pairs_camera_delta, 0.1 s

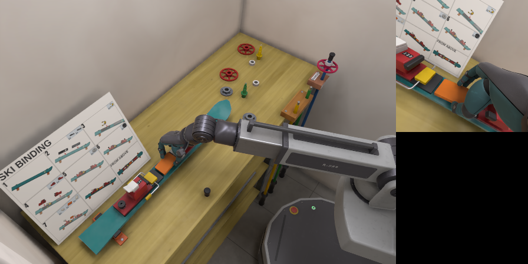R -105 92 1127, -14 74 65, -79 -49 38, 41, tips 15 16 122, 24 69 122, 6 74 123, -8 29 64, -17 31 57. Base. Camera 1019, 0 -61 -79

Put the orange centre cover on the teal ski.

position x=+0 y=+0 z=+0 rotation rx=-0.2 ry=-0.2 rz=+0.2 grip=-15 thumb thumb_x=+0 thumb_y=+9 thumb_z=-1 index index_x=+0 index_y=+0 index_z=+0 middle middle_x=+0 middle_y=-9 middle_z=-2 ring ring_x=+0 ring_y=+0 ring_z=+0 little little_x=+1 little_y=+0 little_z=+1 | base forward=+0 left=+0 turn_left=+0.0
